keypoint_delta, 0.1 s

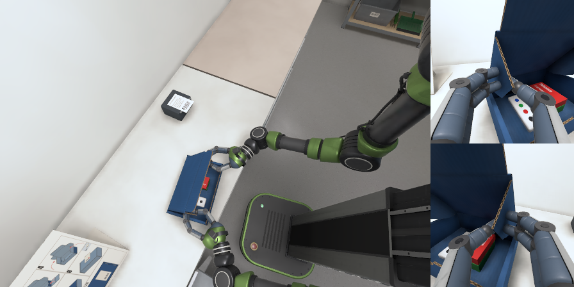R -59 769 285, -100 3 -8, -8 -11 99, 3, tips 0 -10 144, 12 13 147, -12 7 145. L -123 768 75, -78 2 62, 62 11 78, 2, tips 0 9 143, 12 -13 147, -12 -8 145. Base. Camera 903, -4 91 42, 100 4 0

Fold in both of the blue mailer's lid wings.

R506517502501492496500492487t500511494i500482493m500491496 L505516495501494501506494509t500489494i500518493m500509496 B500500500
